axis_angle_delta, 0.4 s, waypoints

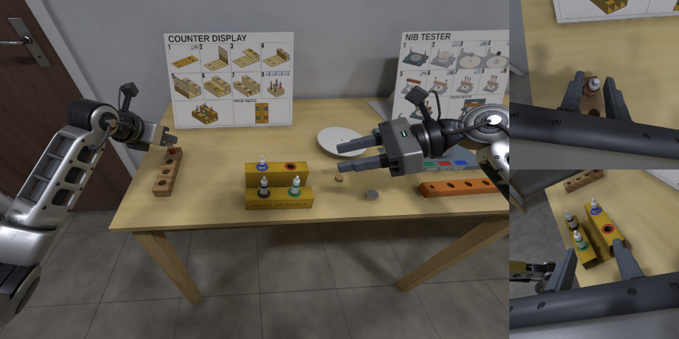R 450 -186 917, 22 85 -49, 97 -25 0, 50. L 596 243 858, 67 -23 -71, -32 -95 0, 28. Base. Head 0 45. Camera 122 0 1206, 71 0 -70, 0 -100 0

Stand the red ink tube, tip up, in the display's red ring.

left position: 0.0 0.0 0.4; rotation: -0.57 0.08 0.82 0.1; gripper: 0.0
